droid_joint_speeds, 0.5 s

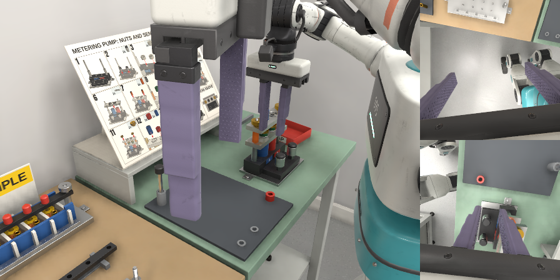R joints 106 47 -81 124 -69 101 9, 336 -168 175, 1 -1 -100, 95 -32 1, 33. L joints 162 55 -122 97 -47 115 -139, 330 320 366, 0 0 -100, 0 -100 0, 128. Torso joints 330. Base. Camera 240 609 549, 27 -84 -47, -95 -31 0

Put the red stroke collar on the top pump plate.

[-0.23, -0.28, -0.26, 0.15, -0.37, -0.32, 0.34, 0.74, 0.00, 0.00, 0.00, -0.01, 0.00, 0.01, 0.00, 0.00, -0.003, 0.000, 0.000, 0.000]
